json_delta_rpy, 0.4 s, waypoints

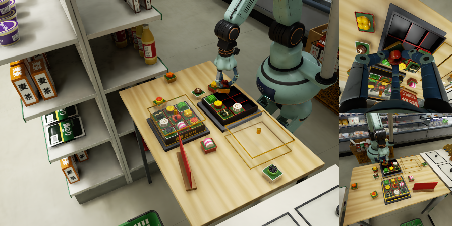R 322 42 130, 1 -1 -100, 10 99 -1, 32, tips 0 -24 146, 21 12 146, -21 12 146. Base. Camera 914 929 927, -25 -70 -67, -91 41 -10

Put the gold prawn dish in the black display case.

{"arm": {"position": {"x": 1.6, "y": 40.4, "z": -3.4}, "rotation": {"roll": 0.2, "pitch": -0.1, "yaw": 29.2}, "grip": 0.12, "thumb": {"thumb_x": 0.0, "thumb_y": 7.3, "thumb_z": -2.9}, "index": {"index_x": -9.1, "index_y": -5.8, "index_z": -4.0}, "middle": {"middle_x": 9.3, "middle_y": -5.5, "middle_z": -3.8}}, "base": {"forward": 0.0, "left": 0.1, "turn_left": 0.0}}
